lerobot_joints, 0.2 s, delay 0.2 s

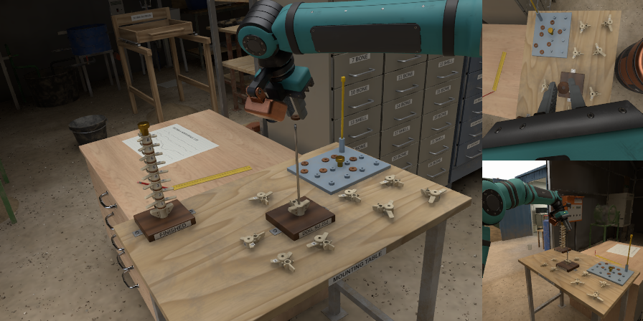R joints -8 18 72 -28 91 -82, 844 7 288, 4 -47 -88, -100 -1 -4, 23. Camera 338 740 605, 62 -66 -43, -76 -65 -10
{"j1.pos": -8.2, "j2.pos": 18.3, "j3.pos": 72.2, "j4.pos": -28.1, "j5.pos": 91.0, "j6.pos": -81.7, "grip.pos": 21}

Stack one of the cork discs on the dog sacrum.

{"j1.pos": -8.8, "j2.pos": 17.9, "j3.pos": 73.1, "j4.pos": -27.8, "j5.pos": 90.5, "j6.pos": -81.7, "grip.pos": 19}
